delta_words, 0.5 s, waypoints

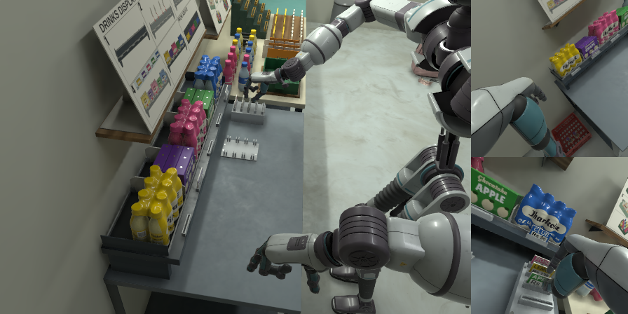R 122 971 1527, -33 94 5, -89 -33 33, 5, tips 22 40 153, 24 77 155, 9 54 93. L 140 732 431, 0 100 -1, 95 0 -31, 85, tips 21 14 152, 22 -130 152, 9 -54 93. Base. Camera 1089, 3 67 74, 100 -5 0

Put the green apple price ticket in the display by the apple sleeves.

R right 1 down 11 away 1 tipaway 0t500500500i500500500m500500500 L right 0 open 1t501500500m500500499 B500500500
